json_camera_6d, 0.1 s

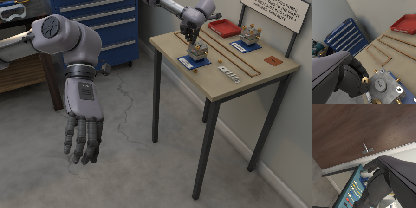R -172 84 660, -38 87 31, 56 49 -67, 96, tips 15 -12 123, 26 105 124, 5 106 125, -16 106 122, -40 102 103. L 166 -300 1389, 0 75 67, 39 61 -69, 12, tips 14 -32 124, 21 -59 126, 5 -59 125, -12 -43 56, -28 -40 51. Base. Camera 797, 3 -75 -66
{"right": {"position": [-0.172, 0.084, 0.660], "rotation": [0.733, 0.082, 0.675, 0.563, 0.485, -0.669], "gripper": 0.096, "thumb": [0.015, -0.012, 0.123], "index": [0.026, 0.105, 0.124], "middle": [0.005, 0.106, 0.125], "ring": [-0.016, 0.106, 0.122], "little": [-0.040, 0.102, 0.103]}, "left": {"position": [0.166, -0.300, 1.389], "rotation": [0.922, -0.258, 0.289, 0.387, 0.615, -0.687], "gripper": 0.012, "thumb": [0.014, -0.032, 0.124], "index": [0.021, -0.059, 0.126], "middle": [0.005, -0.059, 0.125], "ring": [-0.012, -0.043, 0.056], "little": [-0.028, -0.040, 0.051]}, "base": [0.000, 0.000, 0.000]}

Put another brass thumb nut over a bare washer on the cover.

{"right": {"position": [-0.172, 0.085, 0.660], "rotation": [0.733, 0.081, 0.675, 0.563, 0.485, -0.669], "gripper": 0.096, "thumb": [0.015, -0.012, 0.123], "index": [0.026, 0.105, 0.124], "middle": [0.005, 0.106, 0.125], "ring": [-0.016, 0.106, 0.122], "little": [-0.040, 0.102, 0.103]}, "left": {"position": [0.166, -0.300, 1.389], "rotation": [0.986, -0.093, 0.140, 0.167, 0.659, -0.733], "gripper": 0.000, "thumb": [0.015, -0.045, 0.121], "index": [0.020, -0.049, 0.122], "middle": [0.005, -0.055, 0.123], "ring": [-0.012, -0.042, 0.056], "little": [-0.027, -0.040, 0.051]}, "base": [0.000, 0.000, 0.000]}
